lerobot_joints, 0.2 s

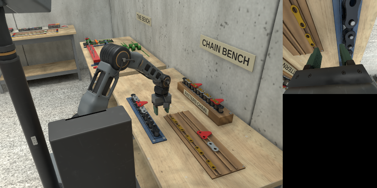R joints 69 28 104 0 48 -66, 227 -423 97, 0 0 -100, 5 100 0, 53. Torso joints 539. Base. Camera -707 47 770, 82 -31 -47, -38 -93 -4
{"j1.pos": 68.6, "j2.pos": 28.2, "j3.pos": 103.5, "j4.pos": 0.4, "j5.pos": 48.2, "j6.pos": -65.8, "grip.pos": 56, "t1.pos": 539.3, "forward.pos": 0.0, "left.pos": 0.0, "turn_left.pos": 0.0}

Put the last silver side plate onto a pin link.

{"j1.pos": 75.3, "j2.pos": 29.4, "j3.pos": 101.6, "j4.pos": 0.0, "j5.pos": 49.0, "j6.pos": -72.3, "grip.pos": 56, "t1.pos": 539.3, "forward.pos": 0.0, "left.pos": 0.0, "turn_left.pos": 0.0}
